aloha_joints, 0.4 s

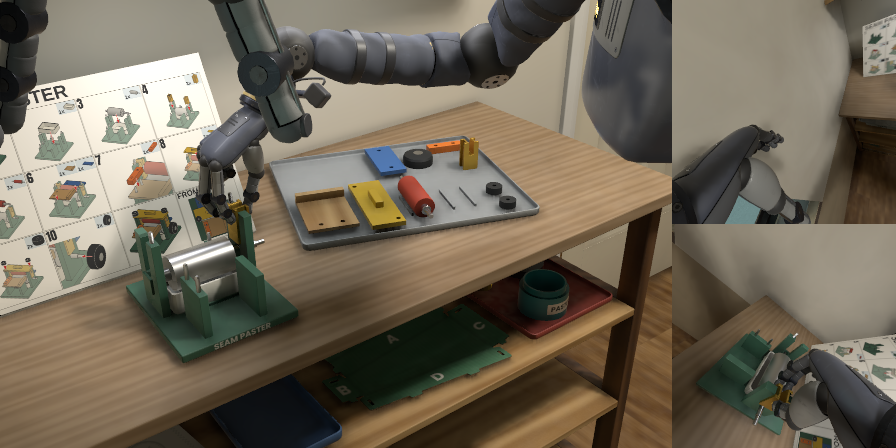R joints 26 35 -31 97 51 -64 -12, 550 -185 124, 1 1 -100, 75 66 1, 14, tips 14 32 124, 24 61 126, 6 62 125, -10 43 56, -22 42 51. L joints 10 83 36 112 87 -101 18, 397 464 514, 0 0 -100, -100 0 0, 96, tips 15 12 123, 21 -106 124, 4 -106 125, -13 -107 122, -28 -104 102. Torso joints 812. Base. Camera 282 738 619, 12 -87 -48, -99 -12 -4
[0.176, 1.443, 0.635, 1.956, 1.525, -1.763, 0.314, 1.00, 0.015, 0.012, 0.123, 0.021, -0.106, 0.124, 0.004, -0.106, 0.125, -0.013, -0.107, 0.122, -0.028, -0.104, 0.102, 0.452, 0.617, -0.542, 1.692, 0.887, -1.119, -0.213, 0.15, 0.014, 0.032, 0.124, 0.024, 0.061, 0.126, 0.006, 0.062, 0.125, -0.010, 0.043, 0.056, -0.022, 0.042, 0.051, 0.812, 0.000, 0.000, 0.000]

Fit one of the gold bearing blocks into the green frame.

[0.176, 1.443, 0.635, 1.956, 1.525, -1.763, 0.314, 1.00, 0.015, 0.012, 0.123, 0.021, -0.106, 0.124, 0.004, -0.106, 0.125, -0.013, -0.107, 0.122, -0.028, -0.104, 0.102, 0.447, 0.614, -0.545, 1.681, 0.884, -1.107, -0.220, 0.00, 0.016, 0.048, 0.119, 0.022, 0.052, 0.123, 0.006, 0.054, 0.122, -0.010, 0.043, 0.056, -0.021, 0.042, 0.051, 0.812, 0.000, 0.000, 0.000]
